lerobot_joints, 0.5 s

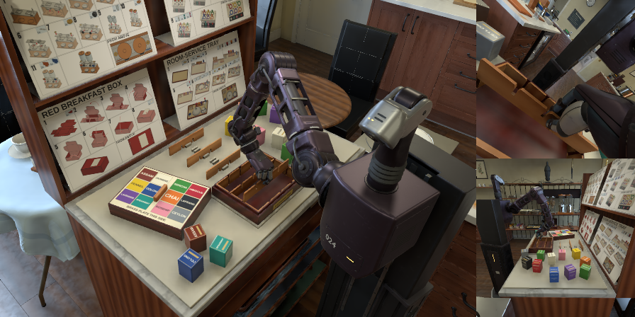R joints 29 124 -107 106 -28 62 8, 4 -427 88, 0 11 -99, -21 97 10, 0, tips 13 31 104, 20 43 106, 5 44 105, -9 36 47, -18 35 43. Torso joints 738. Base. Camera 644 322 994, -44 -63 -64, -83 55 3
{"j1.pos": 28.8, "j2.pos": 123.6, "j3.pos": -106.6, "j4.pos": 106.0, "j5.pos": -28.1, "j6.pos": 61.7, "j7.pos": 8.2, "grip.pos": 0, "thumb_x.pos": 12.6, "thumb_y.pos": 30.9, "thumb_z.pos": 104.1, "index_x.pos": 20.3, "index_y.pos": 43.1, "index_z.pos": 105.9, "middle_x.pos": 5.5, "middle_y.pos": 44.2, "middle_z.pos": 105.3, "ring_x.pos": -8.9, "ring_y.pos": 35.7, "ring_z.pos": 47.2, "little_x.pos": -18.4, "little_y.pos": 35.3, "little_z.pos": 43.0, "t1.pos": 737.9, "forward.pos": 0.0, "left.pos": 0.0, "turn_left.pos": 0.0}

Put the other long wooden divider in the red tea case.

{"j1.pos": 28.7, "j2.pos": 121.2, "j3.pos": -107.3, "j4.pos": 105.2, "j5.pos": -28.2, "j6.pos": 60.0, "j7.pos": 8.9, "grip.pos": 1, "thumb_x.pos": 13.8, "thumb_y.pos": 44.5, "thumb_z.pos": 98.9, "index_x.pos": 18.3, "index_y.pos": 35.3, "index_z.pos": 102.0, "middle_x.pos": 4.9, "middle_y.pos": 38.4, "middle_z.pos": 102.4, "ring_x.pos": -9.1, "ring_y.pos": 35.8, "ring_z.pos": 46.9, "little_x.pos": -18.1, "little_y.pos": 35.4, "little_z.pos": 43.1, "t1.pos": 737.9, "forward.pos": 0.0, "left.pos": 0.0, "turn_left.pos": 0.0}
